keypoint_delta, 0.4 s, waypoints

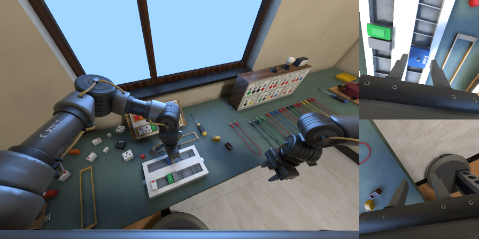R 386 581 212, 0 100 0, 11 0 -99, 50. L -44 624 306, -2 100 -1, -36 0 93, 50. Base. Head 0 48. Camera 702, 0 74 67, 100 0 0

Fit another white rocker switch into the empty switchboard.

R500500500500500499499500499 L418479504507499517493499487 E500500
